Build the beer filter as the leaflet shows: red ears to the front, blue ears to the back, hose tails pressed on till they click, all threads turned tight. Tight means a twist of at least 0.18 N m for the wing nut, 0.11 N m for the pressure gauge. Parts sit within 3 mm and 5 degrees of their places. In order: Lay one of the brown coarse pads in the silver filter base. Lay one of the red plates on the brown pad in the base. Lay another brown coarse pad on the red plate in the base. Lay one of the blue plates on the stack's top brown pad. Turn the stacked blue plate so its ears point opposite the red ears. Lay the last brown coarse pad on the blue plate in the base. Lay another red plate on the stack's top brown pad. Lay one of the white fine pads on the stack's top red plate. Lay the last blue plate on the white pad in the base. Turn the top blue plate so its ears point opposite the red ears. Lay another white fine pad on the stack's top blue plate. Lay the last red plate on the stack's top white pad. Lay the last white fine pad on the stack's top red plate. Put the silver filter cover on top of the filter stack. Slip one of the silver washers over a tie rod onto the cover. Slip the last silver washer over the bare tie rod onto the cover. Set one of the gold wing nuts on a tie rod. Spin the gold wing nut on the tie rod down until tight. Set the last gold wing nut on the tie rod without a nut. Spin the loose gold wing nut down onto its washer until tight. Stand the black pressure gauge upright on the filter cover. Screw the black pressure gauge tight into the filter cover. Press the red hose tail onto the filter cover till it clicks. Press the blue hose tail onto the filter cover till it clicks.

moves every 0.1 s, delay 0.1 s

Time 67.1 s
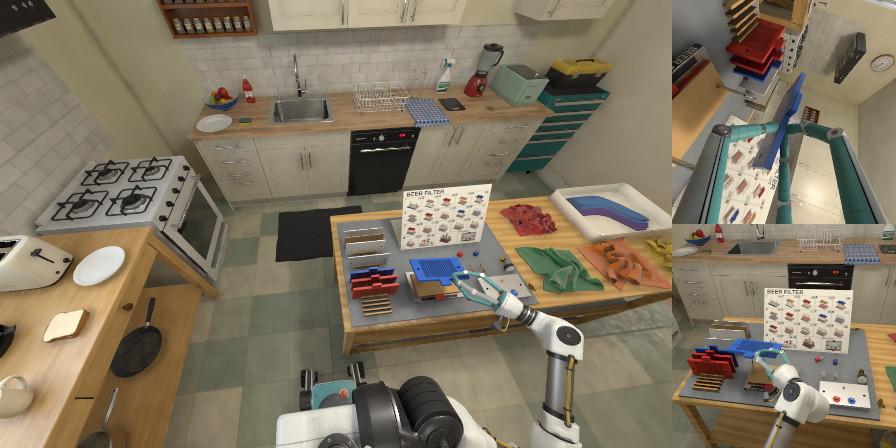C552 R611692342424508564505402517002t500486698i504503697m496503697e626706215

R529525507522501503500i479472484e489530526
R523522506518501502500e496516521
R515516504512501502500i480472484m522471483e500506514
R508510501
R503505500
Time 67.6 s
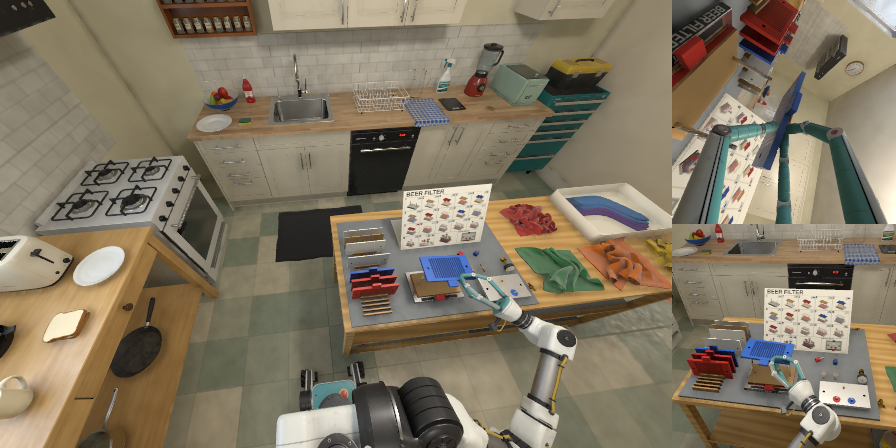C552 R620699345424490565508401494002t500486698i504502697m496502697e623713221

Rt500538482i481472484m521471483
hold
Rt500537484i465480477m536479477
hold
hold
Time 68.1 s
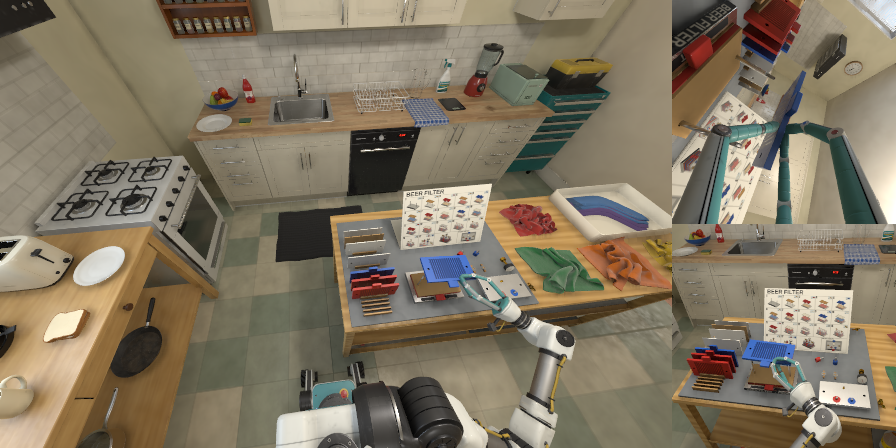C552 R620700345425490565508401494002t500487698i503504697m497504697e623714222

R498505499500499499500
R498513499499498498500
R498519499498497497500
R499521500497497497500
R499517500
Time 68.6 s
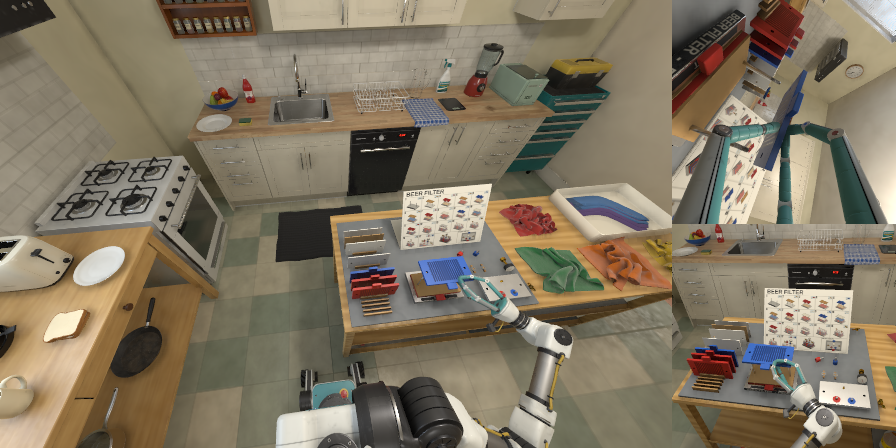C552 R620705345423493563506400496002t500488698i503504697m497504698e623713223

R499513500
R498507499
hold
R498500498
R499500498
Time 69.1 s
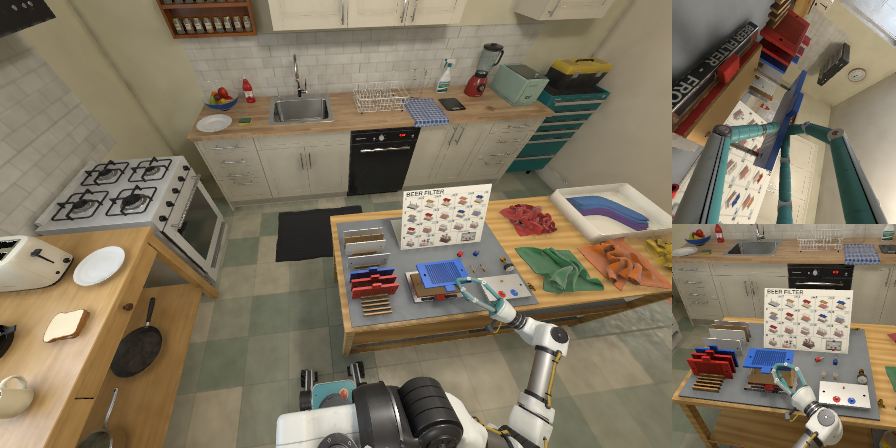C552 R620709345422494563505400497002t500488698i503504697m497504698e623713223

hold
R500499500
hold
R499500501
R498501500
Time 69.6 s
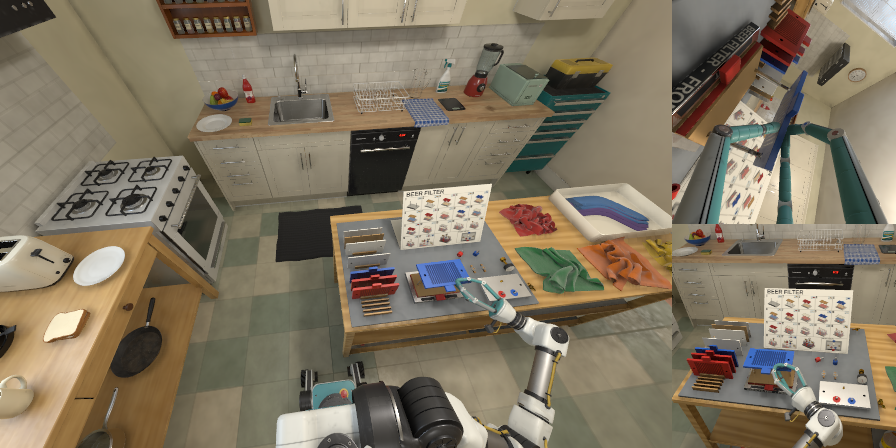C552 R620710345422494563505400497002t500488698i503504697m496504698e623714223

R498502499
R498502498
hold
hold
R499499499
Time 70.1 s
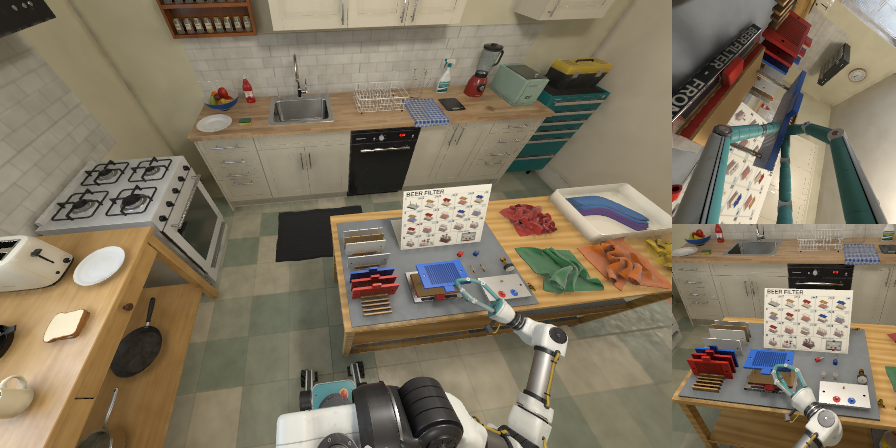C552 R620711345422494563505400497002t500488698i503504697m497504698e623714223

hold
hold
R499499500t500531487i469480481m532479480
R499500500t500515494i487490492m514490491
R499502500500500499500t500497500i508502500m492502500
R498504499499499497500t500490501i516507502m484507502
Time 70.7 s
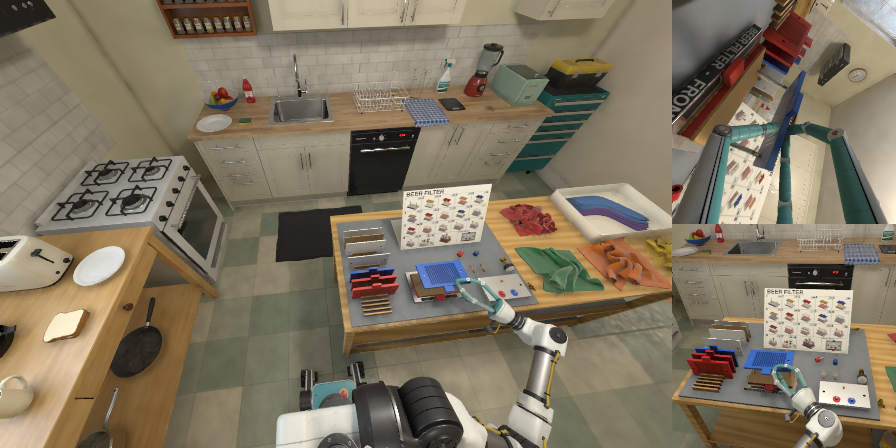C552 R620711345422494563505400497004t500488698i504505697m496505698e623714224

R497506500496499494500t500489502i518507502m483507502
R497508500493500491500t500490502i514506503
R496510501489500487500i503501501m497501501
R496512502487500484500t500499500m501499500
R495514502485500482500t500501500
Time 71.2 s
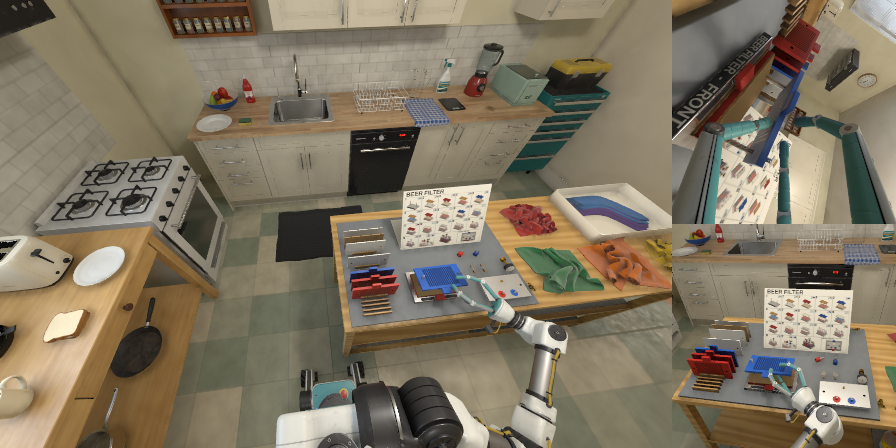C552 R620715345422507562495400505037t500473700i522512700m479512700e626709222

R495516503485500481500t500502500
R495516502486500482500t500503500i499500500
R497515501487500483500t500503499
R501512498490500487500t500503499
R506508494493500491500t500503499
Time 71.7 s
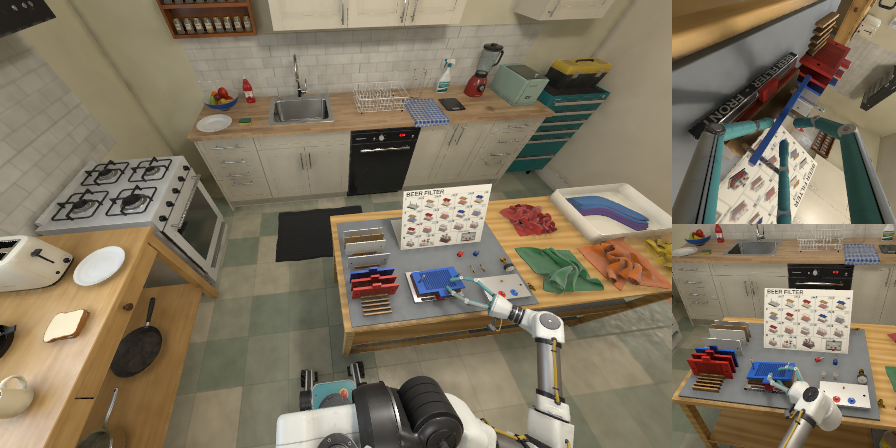C552 R619724346427536558471407523033t500476700i520511700m480511699e632698220

R510504490496500495500
R513501487
R512499488t500502500
R509498491
R505498494t500501500
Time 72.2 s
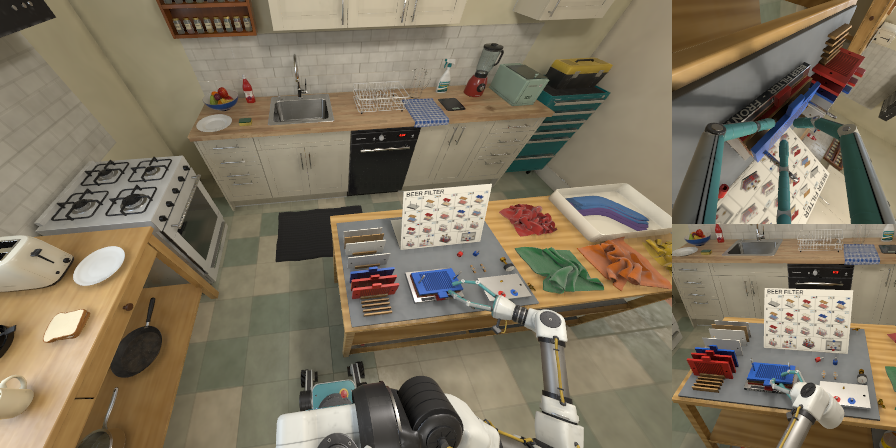C552 R623726342429543556466410527031t500478699i520511700m480511699e633696218

Rt500499500
hold
R499499499
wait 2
R499492499t500494500i505503500m495503500
R499483498500500499500t500488500i509505500m490506500
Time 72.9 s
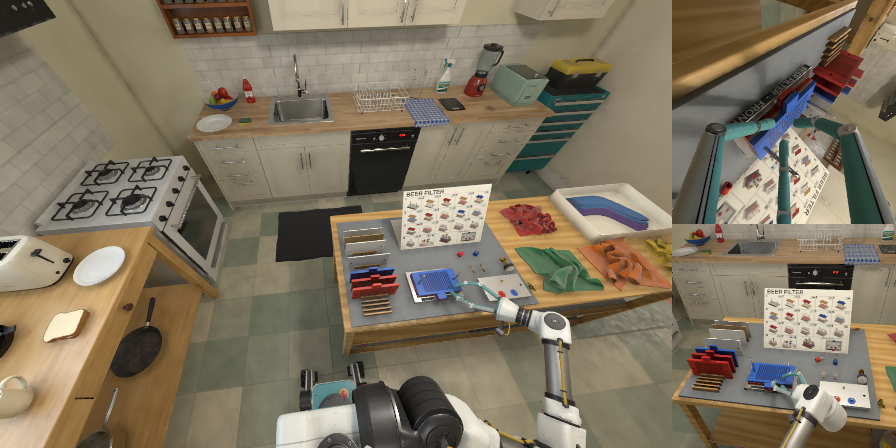C552 R624726341429544556466410527032t500478699i520511700m480511699e633696218

R498470498498500497500t500484500i514508500m486508500e504492501
R495461498496500494500t500483500i515509500m485509500e507486502
R491459501491499488500t500483500i515509500m485509500e513475506
R487463504487498482500t500483500i515509500m485509500e518465512
R483469507482497476500t500483500i515509500m485509500e523455522
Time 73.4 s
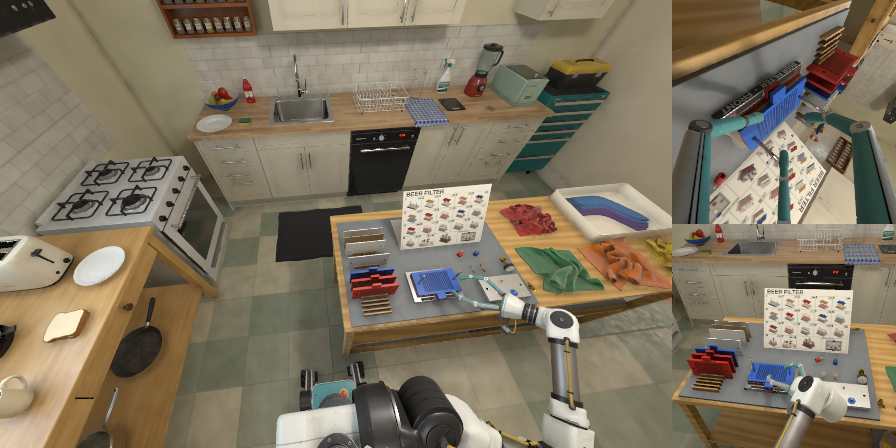C552 R623715341433552553459414532081t500452700i540523700m459523700e636689219

R480475510479497472500t500483500i516509500m485509500e524452532
R479478512478497470500t500483500i516509500m485509500e523453541
R478480513478497469500t500483500i516509499m485509500
R477481513478497469500t500483500i515509499m485509500
R477482513478496469500t500487500i512507500m487507500
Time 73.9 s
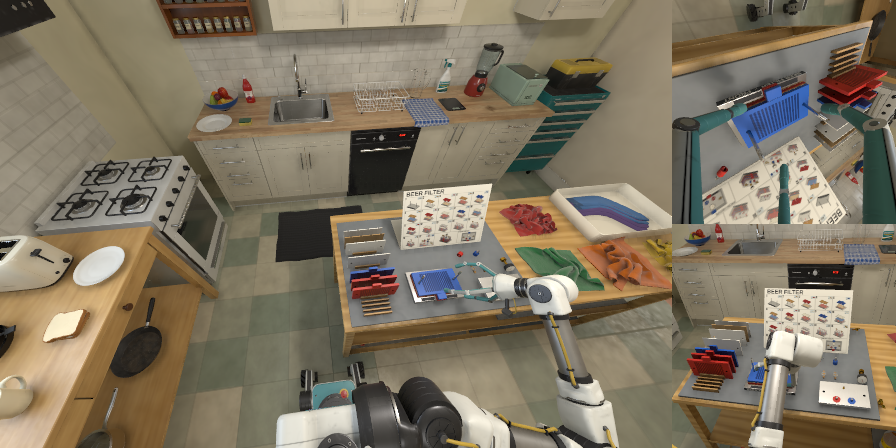C552 R618708343457585532431447549138t500424700i565538700m435538700e644671234

R477483512478495469500i507504500
R478485512479492470500t500497500
R482487509484483474500
R486491507489470480500
R492494503495456488500
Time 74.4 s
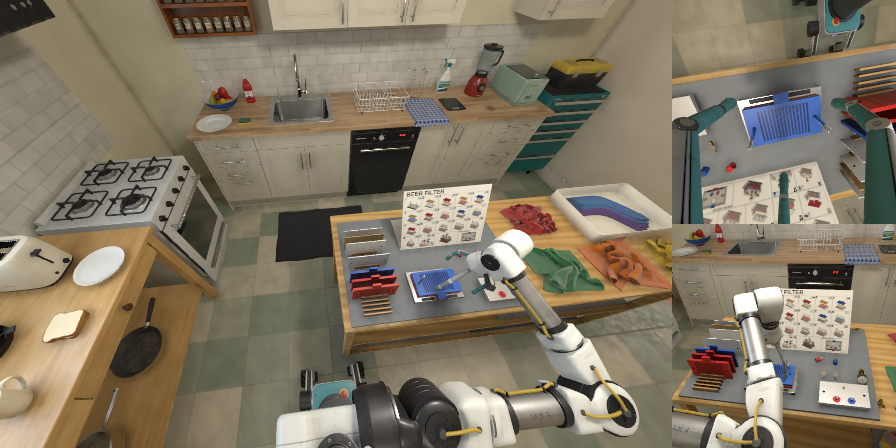C552 R613704345493600505412492547160t500413700i574543700m425543700e645656260

R495496500498445494500
R498498499500438498500
R498499499500435499500
R498502500500434500500
R497505501500434500500
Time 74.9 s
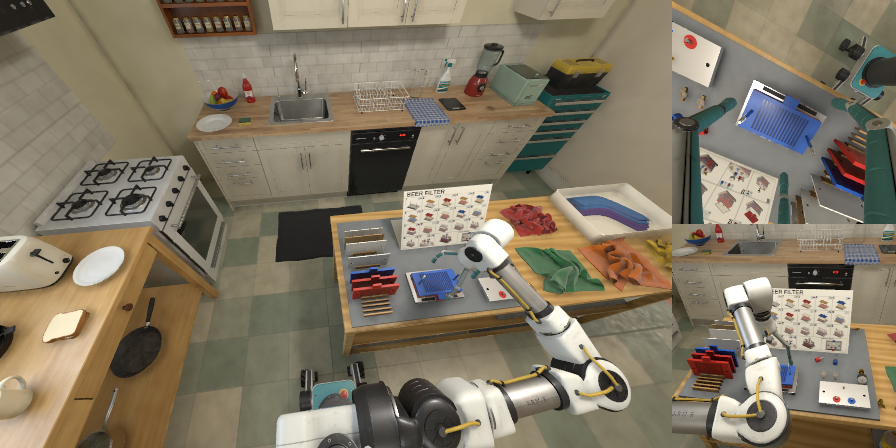C552 R612703346500600500403500475160t500413700i574543700m425543700e645654263

R497509502500435500500
R496513503501436500500
R495515504501436500500
R495517505501438500500
R495519505500442500500
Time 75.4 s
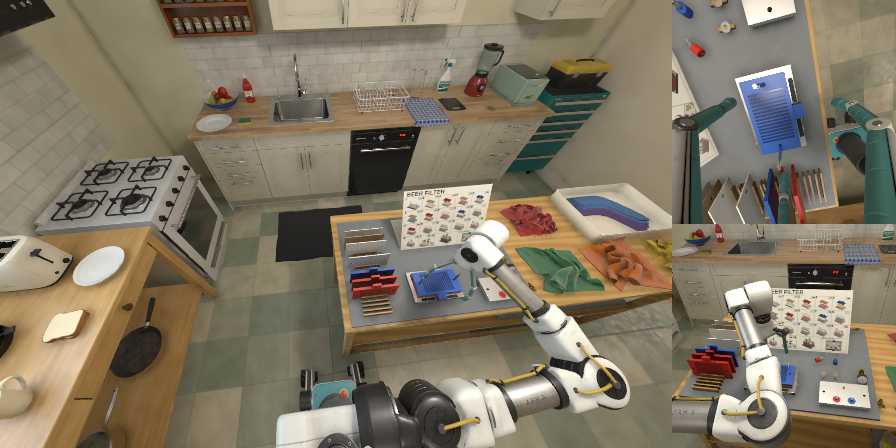C552 R611708347500600500456500410160t500413700i575543700m425543700e645654264

R496523504500450500500
R497527502500463500500
R498530500501477500500
R498528499501488500500
R498522499
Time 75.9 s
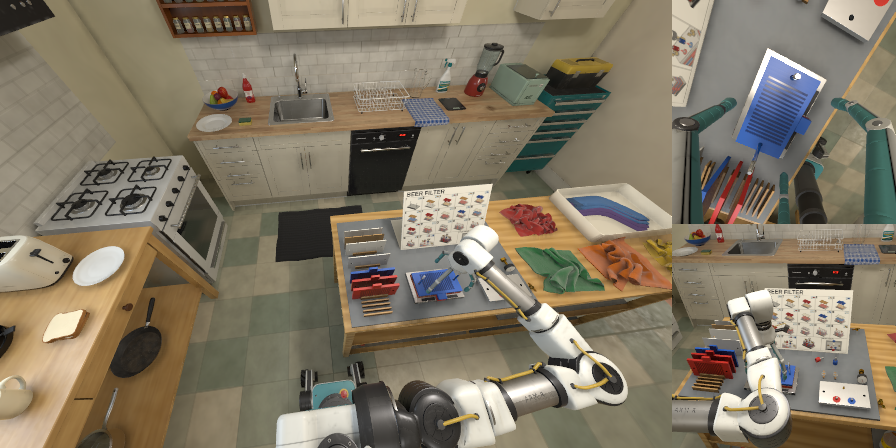C552 R610718349500600499511499401160t500413700i575543700m425543700e645655264

R498513499
hold
hold
hold
hold
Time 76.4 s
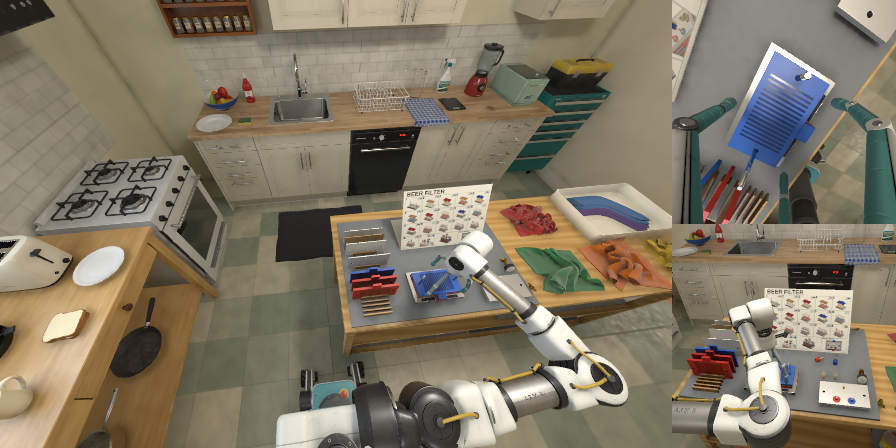C552 R610723349500600500513500401160t500413700i575543700m425543700e645656264

R499502499
R499506498t500502500i498499500m502499500
R499512498t500505500i496498500m504498500
R499517498i497498500
R500519499t500504501i495497501m504497501
R500518499t500512502i484490503m516491503
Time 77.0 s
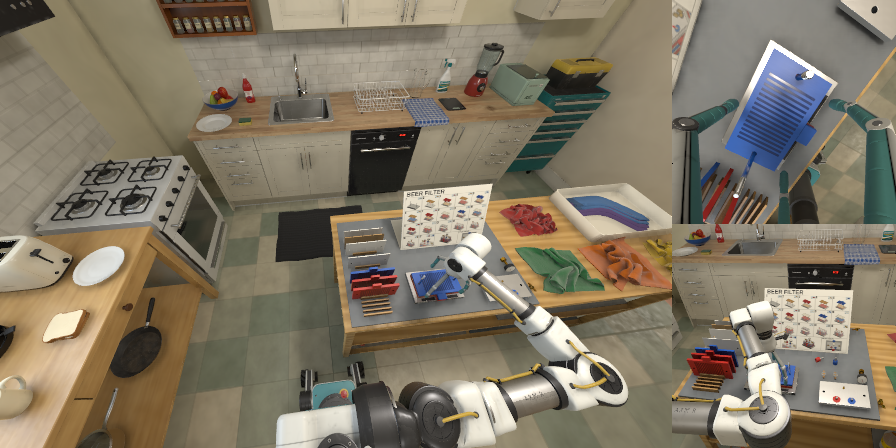C552 R610727349500600500513500401151t500418700i571541700m429541700e645656263

R500513499t500499500i501500500m500500499
R499508499
Ri510505497m490504497
Rm496502499
Ri501500499m499500500
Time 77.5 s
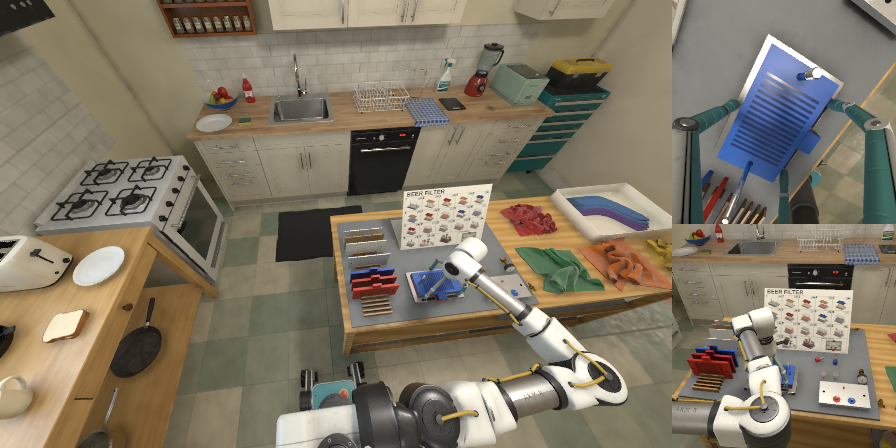C552 R610732349500600500513500401151t500418700i571541699m429541699e645656263

Rt500502500i497498501m504498501
Rt500504500i494497501m506497501
Rm505497500
Rt500504500i496498500m504498500
Rt500504500i496498500m504498500
Rt500499500i496498500m504497500
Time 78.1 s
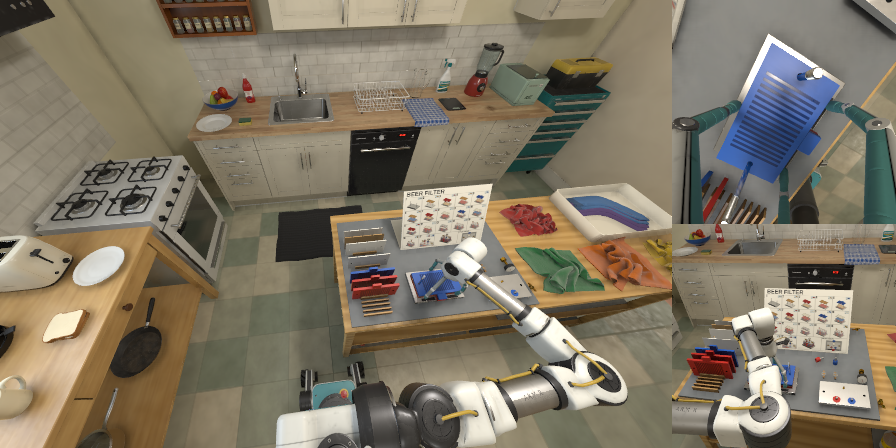C552 R610732349500600500513500401139t500423700i565538700m435538700e645656263

Ri496498500m504497500
Ri501500500m504497500
Rt500507501i493495501m507495501
Rt500520501i479487501m521487501
Rt500531501i464479499m535479499
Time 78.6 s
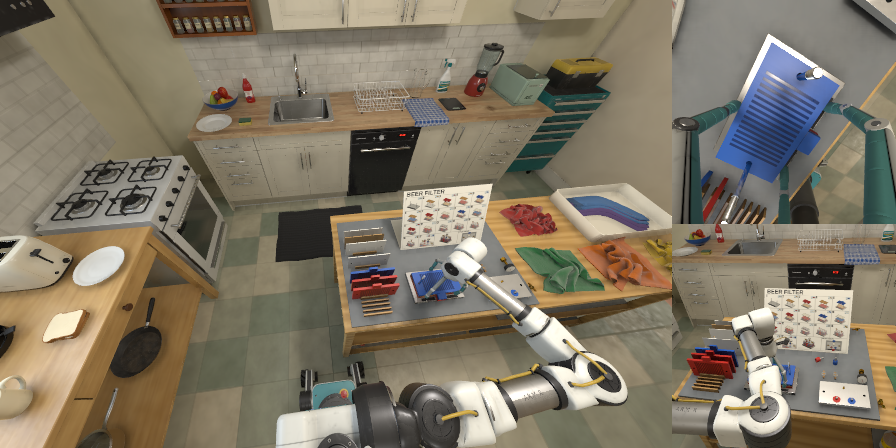C552 R610732349500600500513500401129t500423700i558536700m442535700e645656263

Rt500533500i467478498m534477498
Rt500539499i474474497m527473496
Rt500536500i485473497m516472497
Ri487471497m513470497
Ri489471497m512470497
Ri490471497m511470497
Ri491471497m510470497
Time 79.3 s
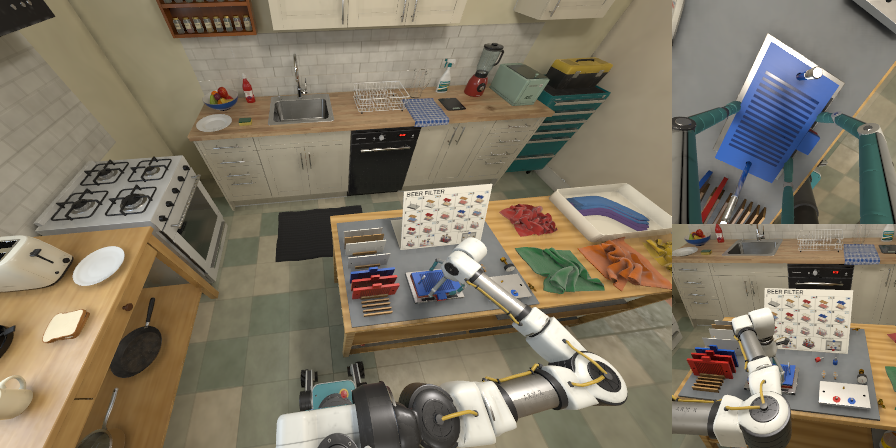C552 R610732349500600499513500401111t500423698i544533700m457533700e645656264

Ri492471497m509469497
Rt500538501i493471498m507469497
R499496499i494471498m506469497
R499493499i495470498m505469497
R499487498i496470498
R499481497
R499473497
R499467497
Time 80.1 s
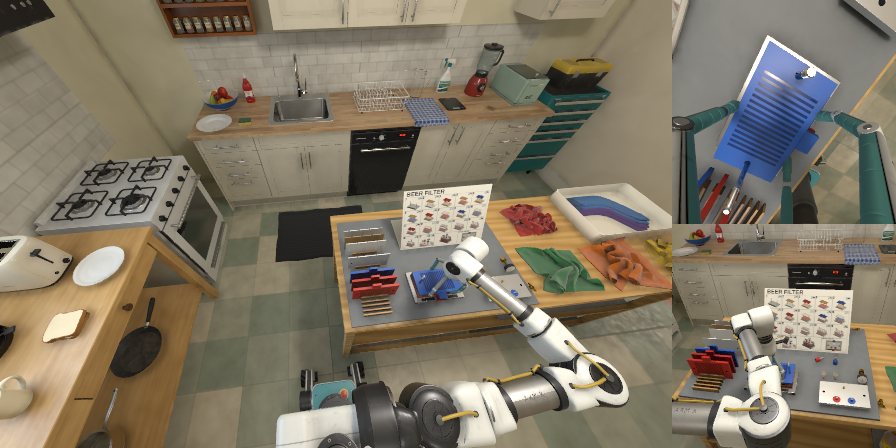C552 R610727348500600500513500401111t500421698i544531700m457531700e645656263

R499463498
R499461498t500540501i475480496m524480496
R499461499
R499462499500501500500
R499464499500506499500i483477497m518477497
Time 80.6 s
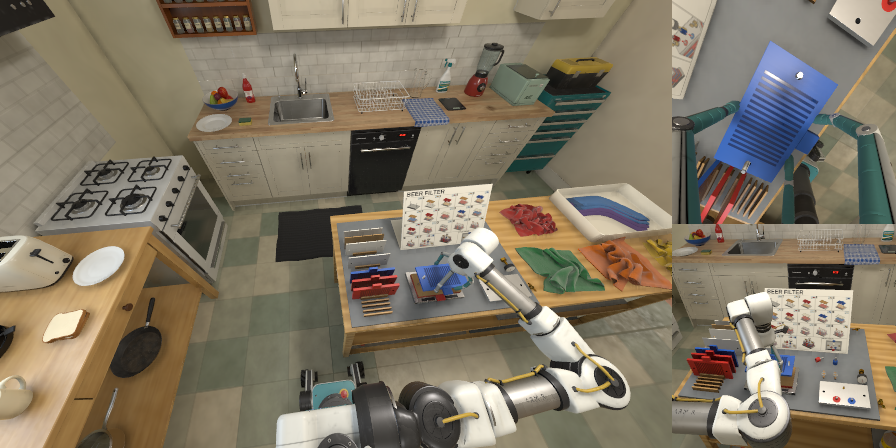C552 R610714348500600500513500401104t500423698i537533700m463533700e645655263

R499468499500513499500i486475497m515474497
R499475502500527500500i487475497m513474497
R499482504500542500500i487474497m512473497
R498489506500555500500
R497492508500564500500i488474497m511473497
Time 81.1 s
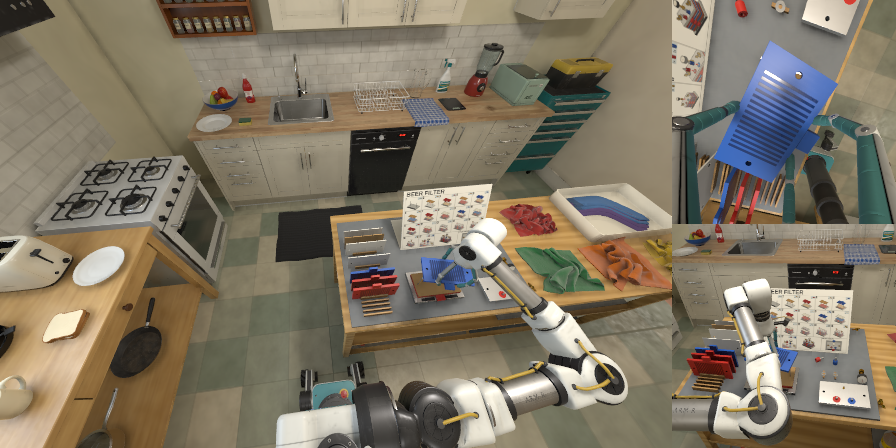C552 R610705349500600500476500403104t500422698i537532700m464532700e644654266

R497494508500568500500
R498495508500569500500i490474497m510472497
R498495508500568500500
R498496508500568500500
R497496508500568500500i491473497m508472497
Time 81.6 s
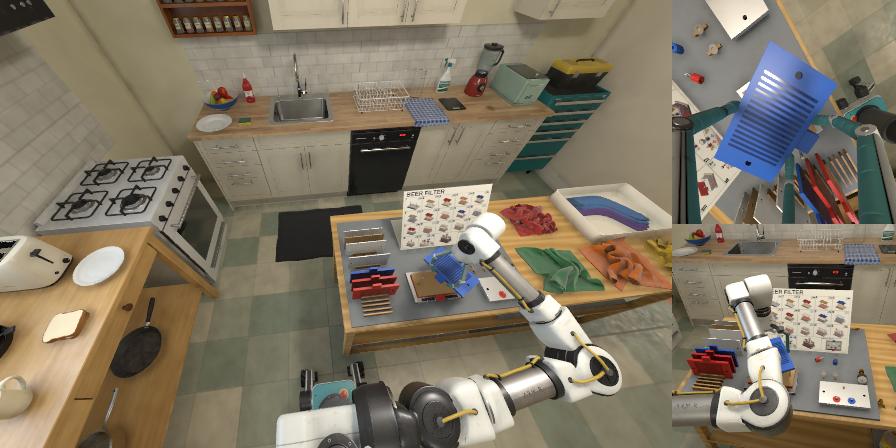C552 R609704353500600500409500459104t500422698i537532700m464532700e643653270

R498497508500568500500
R498498508500568500500i493473497
R498498508500568500500m507472497
R498498508500567500500
R498498508500567500500i494473497m506471497
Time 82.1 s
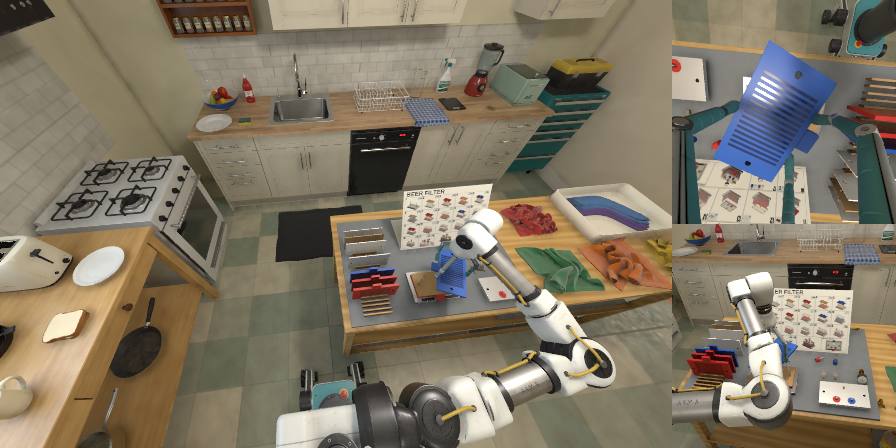C552 R609703356500600500411500546104t500421698i537531700m464531700e642653273

R498499508500568500500
R498499508500567499500
R498499507500558499500i496473497m505472497
R498500505500545500500
R499501503500529500500i497473498m504471498
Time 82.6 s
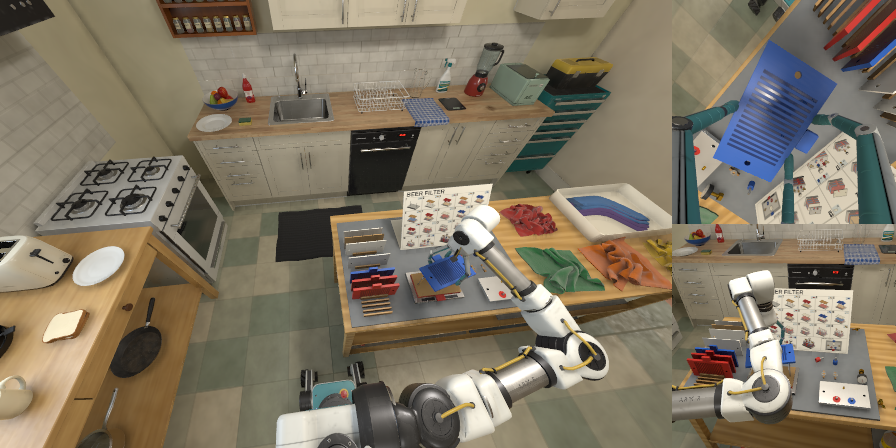C552 R609704359500600500474500597104t500421697i538531700m463531700e641653276

Re501493497
hold
Ri498472498m503471497e501493496
hold
hold
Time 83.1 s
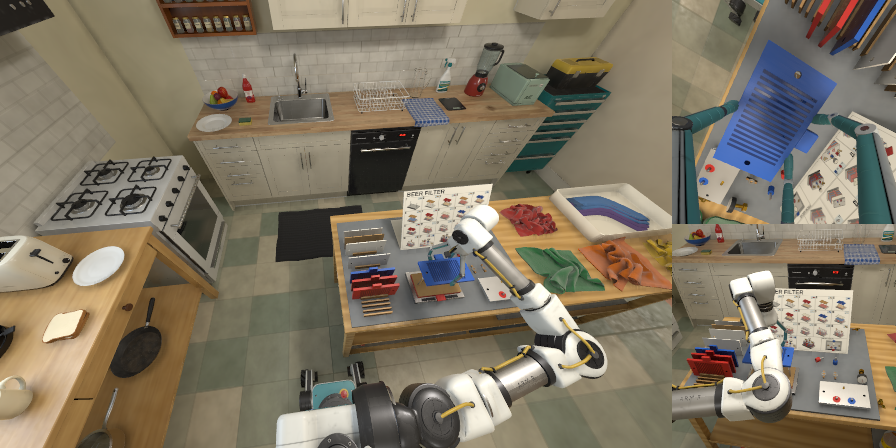C552 R609704360500600500487500599105t500420697i538530700m463530700e641653277

R499498498500501500500
hold
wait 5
R499498498
hold
Re501495496
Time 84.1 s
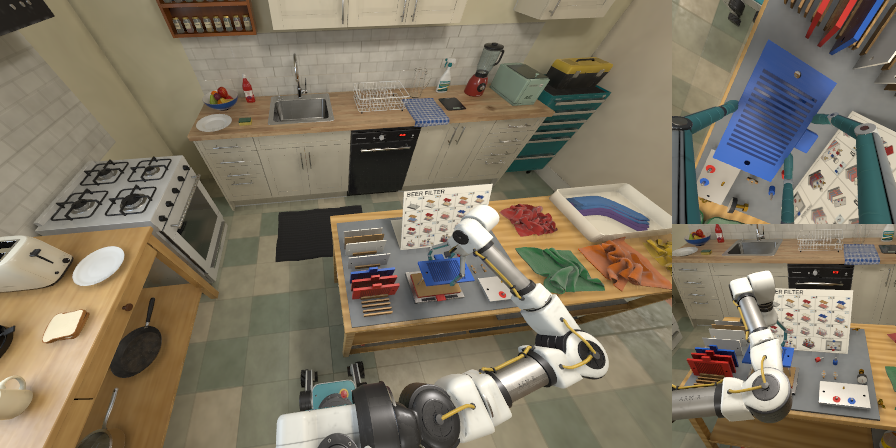C552 R609704360500600500488500599104t500420697i538530700m463530700e641653276

hold
hold
hold
hold
R499502498501500500500
R499507498502500500500
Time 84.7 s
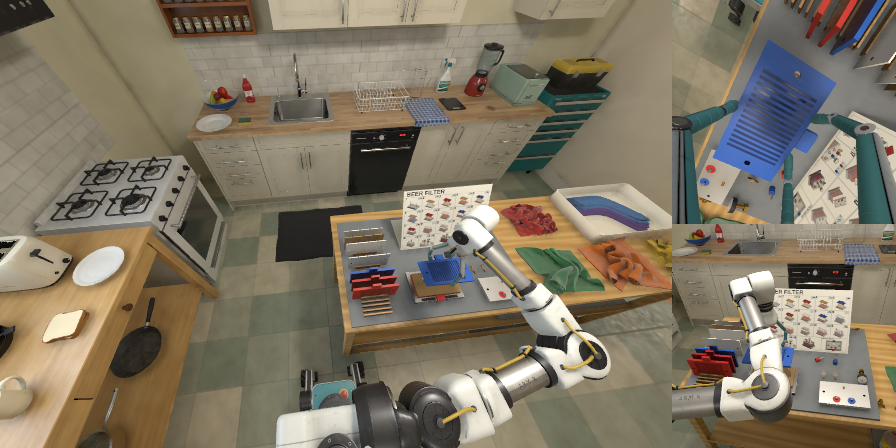C552 R609704360500600500488500599104t500420697i538530700m463530700e641652276

R500511498503499500500
R500512498503499500500
R500510499
R499507499
R499504499
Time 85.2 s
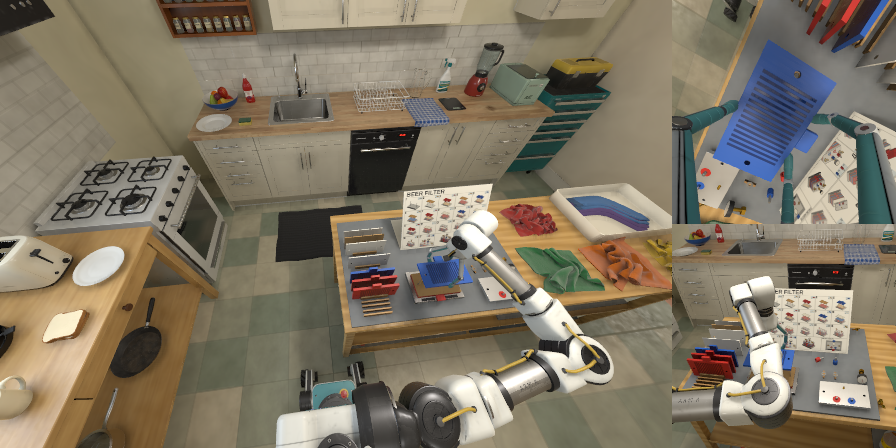C552 R609709360500600503487497599104t500420697i538530700m463530700e642653273

hold
R499500498
hold
R500499498
R500499499
hold
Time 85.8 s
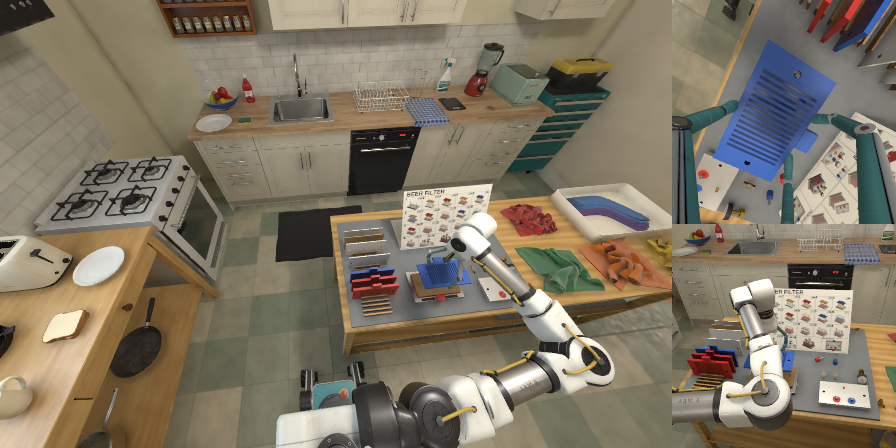C552 R609710360500600503487497599104t500420697i538530700m463530700e642653273

R499500500
R498501499
R498502499
R498502498
hold
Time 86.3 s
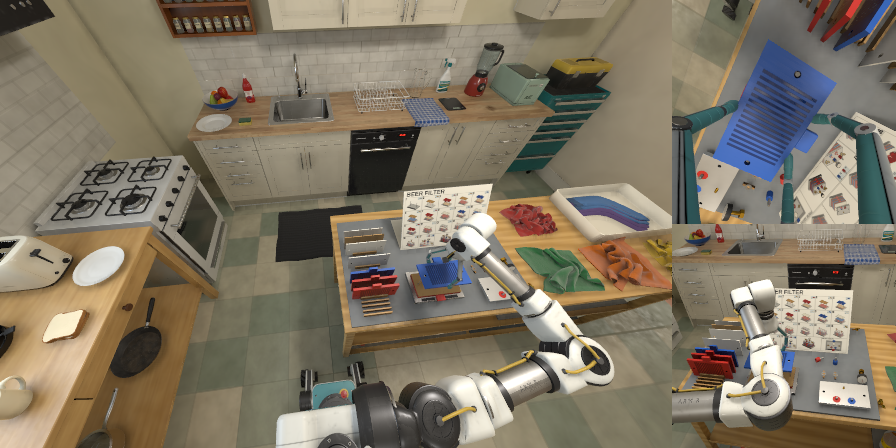C552 R609711360500600503487497599104t500420697i538530700m463530700e642654273

R499499498
hold
hold
R499505499
R499510499
R499512499
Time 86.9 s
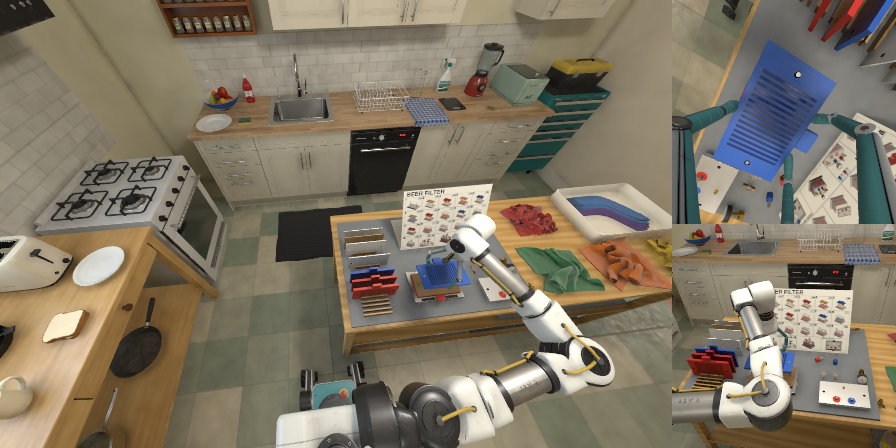C552 R609713360500600503487497599104t500420697i538530700m463530700e643654273

R499509499
hold
R499502498
R499502498
R499503499
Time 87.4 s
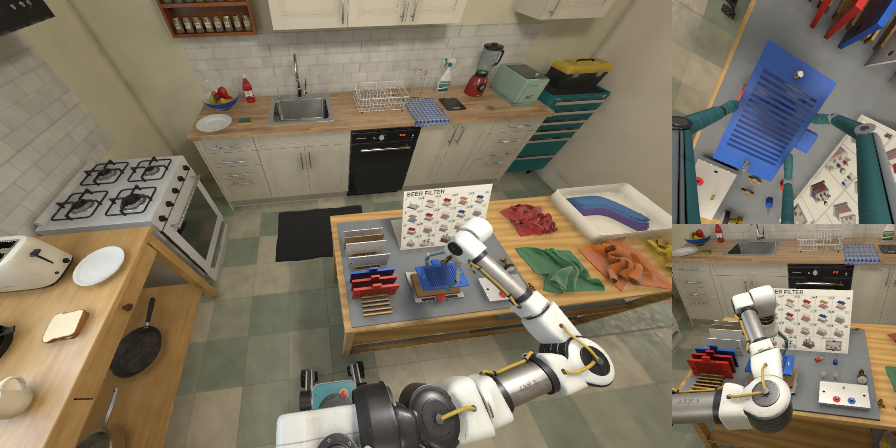C552 R609716360500600503487497599104t500420697i538530700m463530700e643654272

hold
hold
R498499499
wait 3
R499501498
R499506498
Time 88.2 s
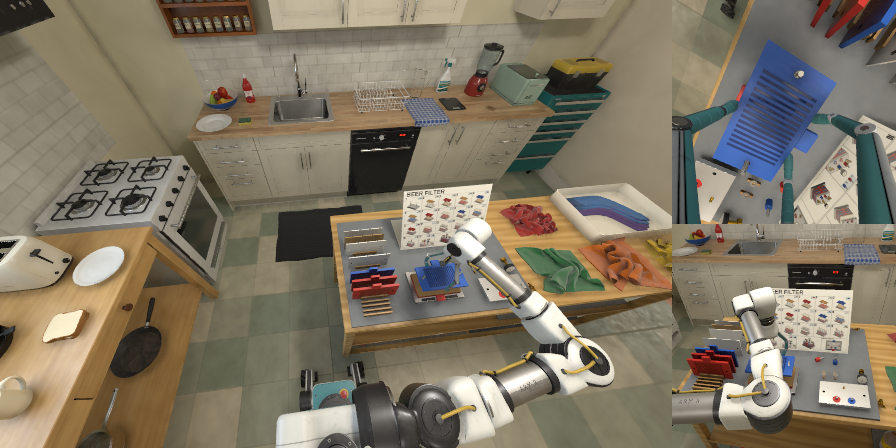C552 R609717360500600503487497599104t500420697i538530700m463530700e643654272

R499514498
R499521499
R499527499
R499528499
R499525499
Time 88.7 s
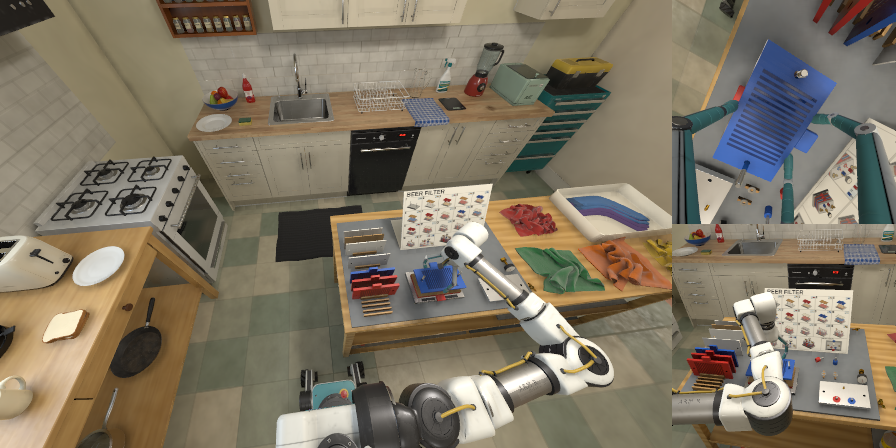C552 R609724360500600503487497599104t500420697i538530700m463530700e643655272

R499520498
R499513498
R499508499t500531503i494485499m507484499
R499503499t500510502i499494500m501493500
Rt500499500i501500500m499500500
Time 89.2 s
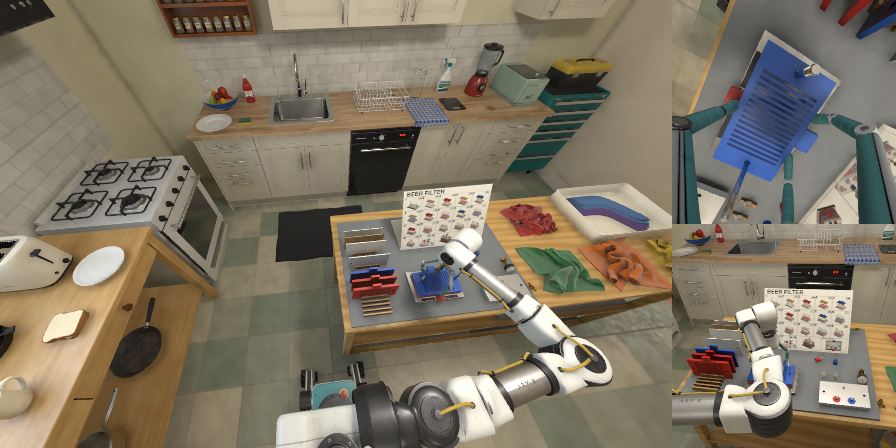C552 R609732360500600503487497599105t500420697i538531700m463531700e643656272

Rt500499500i502500500m498500500
Rt500499500i503500500m497500500
Rt500499500i503500500m497500500
Rt500497500i508502500m492502500
Rt500493501i521506499m479505499
Rt500490502i531510499m470509499
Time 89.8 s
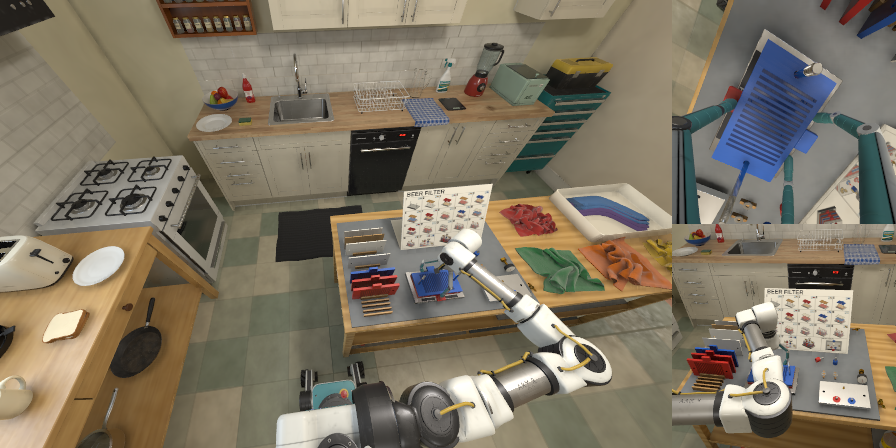C552 R609732360500600503487497599123t500413697i548534700m453534700e643656272

Rt500489502i526510499m473510499
Ri514506499m485506499
Rt500496501i504501500m495502500
hold
hold
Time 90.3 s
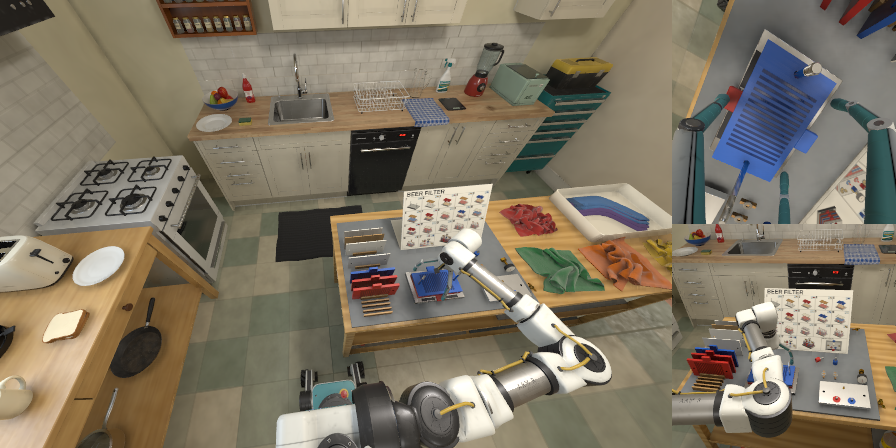C552 R609732360500600503487497599165t500402700i574543699m427543699e643656272

hold
Rt500500499
Rt500501499
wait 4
Rt500501501
hold
hold
hold
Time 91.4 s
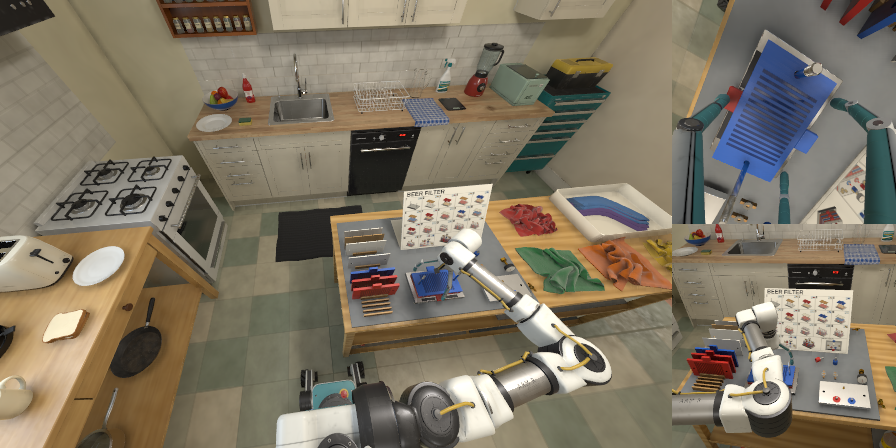C552 R609732360500600502487497599165t500403699i574542699m427543699e643656272

Rt500501500
hold
hold
Rt500502500
hold
hold
Rt500501501
hold
hold
hold
hold
hold
hold
hold
Rt500502501
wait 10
Rt500502500
hold
hold
hold
hold
Rt500501501
hold
R499497499
R499491499
